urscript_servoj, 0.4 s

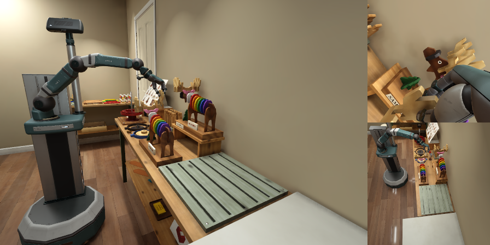R joints -70 38 56 39 -28, 313 696 1123, 34 11 -93, -4 99 10, 5, tips 14 36 124, 23 55 126, 6 56 125. Torso joints 574. Base. Camera 1453 331 1254, -87 41 -26, 42 91 3
servoj([-1.2250, 0.6678, 0.9767, 0.6815, -0.4858])
rq_move(243)
set_thumb([0.014, 0.036, 0.124])
set_index([0.023, 0.055, 0.126])
set_middle([0.006, 0.056, 0.125])
set_torso([0.574])
set_base([0.000, 0.000, 0.0000])

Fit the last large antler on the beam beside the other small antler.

servoj([-1.2250, 0.6690, 1.0316, 0.6265, -0.4857])
rq_move(255)
set_thumb([0.016, 0.046, 0.121])
set_index([0.022, 0.049, 0.124])
set_middle([0.006, 0.052, 0.123])
set_base([0.000, 0.000, 0.0001])
